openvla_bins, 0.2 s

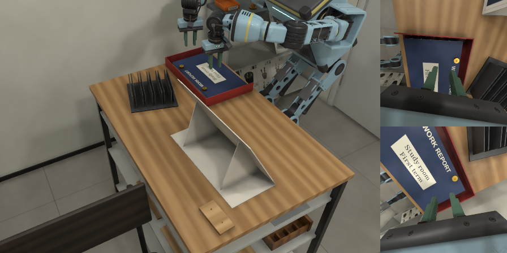R 1 -402 1756, 0 75 66, -97 15 -17, 30. L 110 -272 1616, 2 75 66, -94 24 -25, 30. Base. Camera 1020, 0 -75 -66

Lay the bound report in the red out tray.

128 127 128 128 128 128 69 128 128 128 128 128 128 69 128 128 128
